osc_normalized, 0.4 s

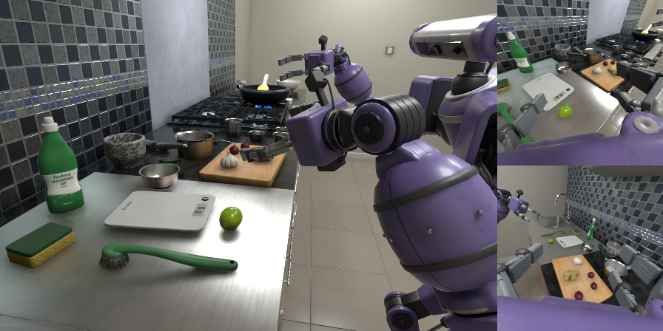R 536 -302 297, 52 83 -17, 84 -54 -3, 128. L 536 230 210, 69 -65 -32, -61 -76 24, 128. Camera 453 816 382, 20 -91 -36, -98 -22 1

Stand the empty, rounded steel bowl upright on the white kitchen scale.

[0.000, 0.000, 0.000, 0.000, 0.000, 0.000, -1.00, 0.502, -0.267, -0.131, 0.239, 0.204, 0.016, -1.00]
